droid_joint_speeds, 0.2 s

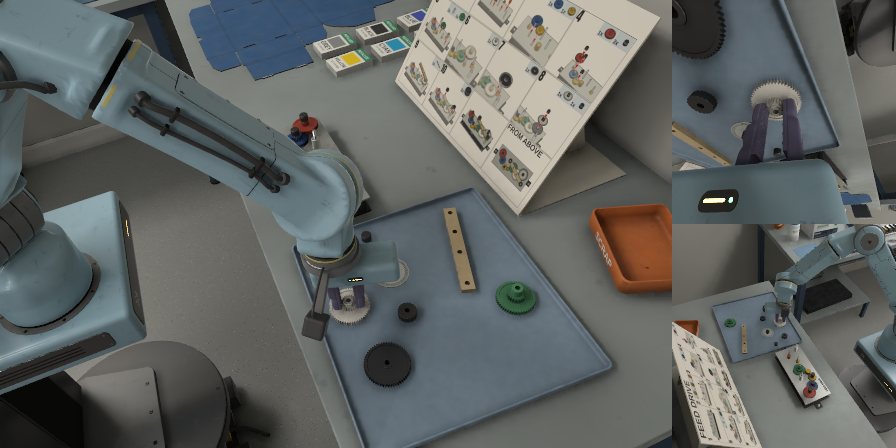R joints 47 35 18 103 -28 50 -105, 479 -289 27, 1 0 -100, -94 34 -1, 18. Torso joints 404. Base. Camera 396 -674 589, 16 67 -73, 92 -36 -12

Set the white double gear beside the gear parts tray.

[0.01, -0.04, 0.00, 0.08, 0.01, -0.06, 0.02, 0.54, -0.001, 0.000, 0.000, 0.00]
